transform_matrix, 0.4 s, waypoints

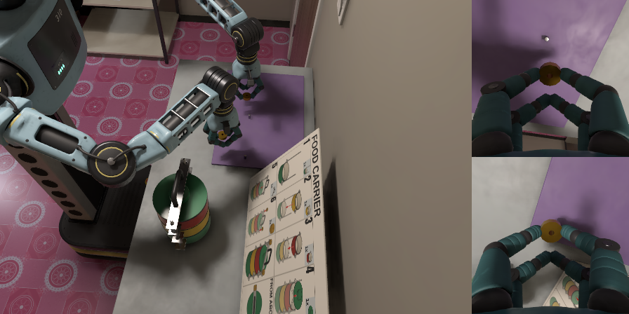R 527 -63 88, 1 1 -100, 93 36 1, 19, tips 19 -16 130, 19 19 131, -19 5 126, -19 -5 126. L 574 140 80, 1 0 -100, -97 -22 -1, 19, tips 19 17 129, 19 -18 130, -19 -5 126, -19 5 126. Base. Camera 619 -664 916, -5 55 -83, 100 10 0
right matrix: -0.365 0.931 0.009 0.527 0.931 0.365 0.007 -0.063 0.003 0.011 -1.000 0.088; gripper: 0.019; thumb: 0.019 -0.016 0.130; index: 0.019 0.019 0.131; middle: -0.019 0.005 0.126; ring: -0.019 -0.005 0.126
left matrix: 0.223 -0.975 0.006 0.574 -0.975 -0.223 -0.002 0.140 0.003 -0.006 -1.000 0.080; gripper: 0.019; thumb: 0.019 0.017 0.129; index: 0.019 -0.018 0.130; middle: -0.019 -0.005 0.126; ring: -0.019 0.005 0.126
base: 0.000 0.000 0.000

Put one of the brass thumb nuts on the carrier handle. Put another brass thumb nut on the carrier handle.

right matrix: -0.315 0.949 0.004 0.490 0.949 0.315 0.007 -0.130 0.006 0.006 -1.000 0.180; gripper: 0.004; thumb: 0.019 0.002 0.122; index: 0.019 -0.014 0.113; middle: -0.019 -0.012 0.116; ring: -0.019 0.011 0.116
left matrix: 0.240 -0.971 -0.002 0.516 -0.971 -0.240 -0.003 0.093 0.002 0.003 -1.000 0.160; gripper: 0.005; thumb: 0.019 -0.005 0.119; index: 0.019 0.018 0.109; middle: -0.019 0.016 0.112; ring: -0.019 -0.016 0.112
